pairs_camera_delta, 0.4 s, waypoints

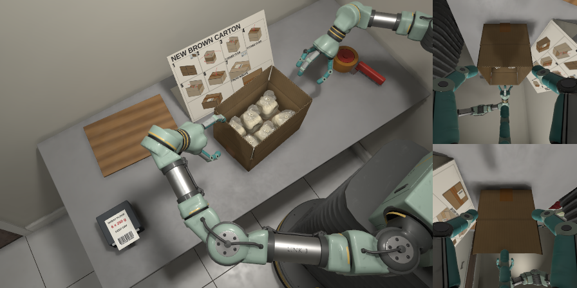R 338 -268 1279, -50 71 50, 30 68 -67, 103, tips 0 -60 147, 52 30 147, -52 29 146. L -17 -27 1030, 50 -11 86, -85 -23 47, 103, tips 0 60 147, 51 -30 146, -51 -30 147. Base. Camera 1252, 0 -40 -92

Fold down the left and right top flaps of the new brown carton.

R: position x=-2 y=+2 z=-2 grip=+1 thumb thumb_x=+0 thumb_y=+0 thumb_z=+0 index index_x=+0 index_y=+0 index_z=+0 middle middle_x=+0 middle_y=+0 middle_z=+0 | L: position x=-1 y=+36 z=+77 rotation rx=+0.1 ry=+0.0 rz=+0.0 grip=+1 thumb thumb_x=+0 thumb_y=+0 thumb_z=+0 index index_x=+0 index_y=+0 index_z=+0 middle middle_x=+0 middle_y=+0 middle_z=+0 | base forward=+0 left=+0 turn_left=+0.0
